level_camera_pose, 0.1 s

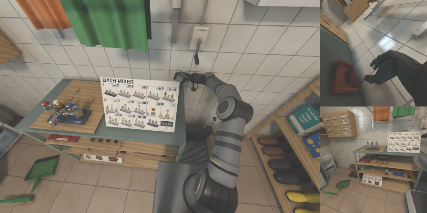R 119 515 654, -44 83 35, -65 -56 52, 28, tips 13 19 104, 18 59 106, 3 59 105. Base. Camera 1404, 0 77 63, 100 0 0
R530629414456583535435444552028t500500500i500500500m500500500 B500500500

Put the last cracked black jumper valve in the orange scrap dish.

R543626408456583535435444552028i500499500
